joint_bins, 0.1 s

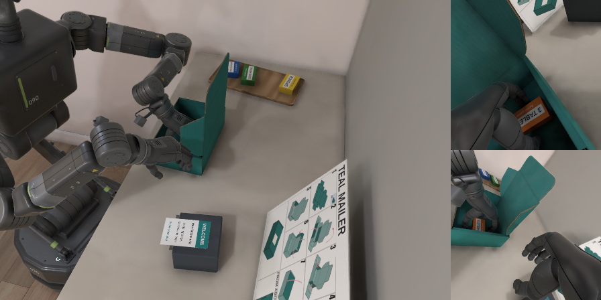R joints 78 25 -40 84 79 -82 -20, 590 -68 961, 7 16 -99, 41 90 17, 45, tips 15 17 124, 21 77 126, 4 76 125, -13 77 122, -28 80 109. L joints 80 37 -77 116 40 -95 83, 510 120 819, 0 0 -100, -98 -18 0, 68, tips 15 -5 124, 23 -88 125, 6 -88 125, -10 -40 65, -22 -40 59. Torso joints 189. Base. Camera 978 -587 1674, -29 64 -71, 89 45 4

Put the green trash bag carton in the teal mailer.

128 128 128 128 128 128 128 119 128 128 128 128 128 128 128 128 128 128 128 128 128 128 128 129 128 129 128 129 127 128 179 128 128 128 128 128 128 128 128 128 128 128 128 128 128 128 128 128 128 128
